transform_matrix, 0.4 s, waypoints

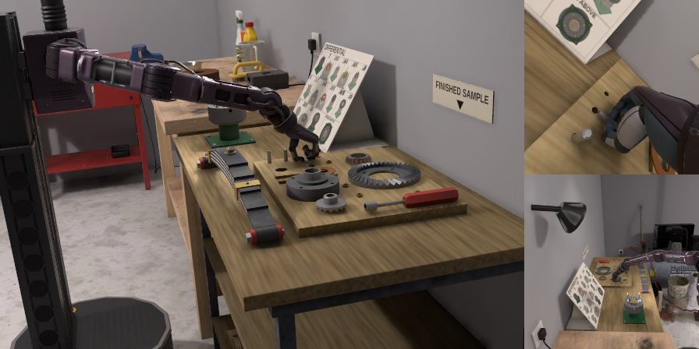R 647 -387 21, 0 0 -100, 100 -1 0, 0, tips 15 29 90, 16 47 91, 6 37 60, -8 34 53, -18 33 48. Base. Camera 180 -1933 514, 21 93 -31, 97 -24 -7
matrix: 0.009 1.000 -0.005 0.647 1.000 -0.009 0.002 -0.387 0.001 -0.005 -1.000 0.021; gripper: 0.000; thumb: 0.015 0.029 0.090; index: 0.016 0.047 0.091; middle: 0.006 0.037 0.060; ring: -0.008 0.034 0.053; little: -0.018 0.033 0.048
base: 0.000 0.000 0.000

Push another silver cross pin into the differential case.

matrix: 0.001 1.000 -0.004 0.647 1.000 -0.001 0.003 -0.385 0.003 -0.004 -1.000 0.061; thumb: 0.016 0.036 0.087; index: 0.017 0.042 0.088; middle: 0.006 0.037 0.056; ring: -0.008 0.034 0.050; little: -0.018 0.034 0.045
